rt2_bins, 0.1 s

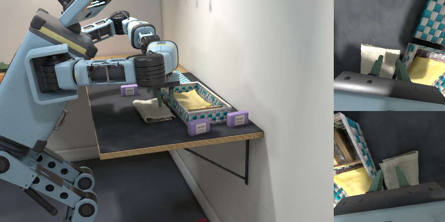R 478 -132 66, 0 1 -100, -100 -2 0, 35. L 471 79 67, 0 1 -100, 100 2 0, 35. Base. Camera 134 -1670 590, 21 92 -33, 97 -23 -4

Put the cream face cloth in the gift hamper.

0 118 130 127 127 128 127 199 120 127 127 127 128 128 200 128 128 128
